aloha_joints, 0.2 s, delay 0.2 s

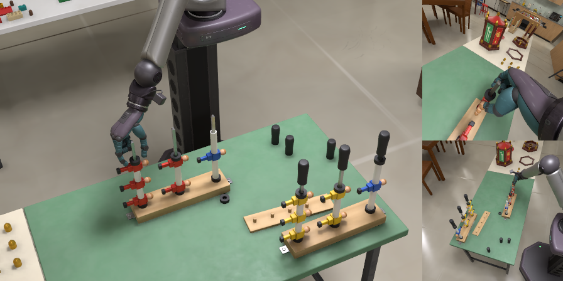R joints 28 47 -19 94 29 1 21, 509 -420 226, 31 5 -95, 17 -99 0, 27, tips 15 18 124, 15 75 125, 7 43 74, -10 40 66, -21 39 60. Torso joints 804. Base. Camera 1781 -709 1464, -68 28 -68, 41 91 -4
[0.496, 0.822, -0.339, 1.648, 0.497, 0.025, 0.368, 0.28, 0.015, 0.018, 0.124, 0.015, 0.075, 0.125, 0.007, 0.043, 0.074, -0.010, 0.040, 0.066, -0.021, 0.039, 0.060, 0.804, 0.000, 0.000, 0.000]

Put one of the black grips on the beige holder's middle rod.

[0.524, 0.711, -0.345, 1.711, 0.471, 0.066, 0.336, 0.28, 0.015, 0.018, 0.124, 0.015, 0.075, 0.125, 0.007, 0.043, 0.073, -0.010, 0.040, 0.066, -0.022, 0.039, 0.060, 0.804, 0.000, 0.000, 0.000]
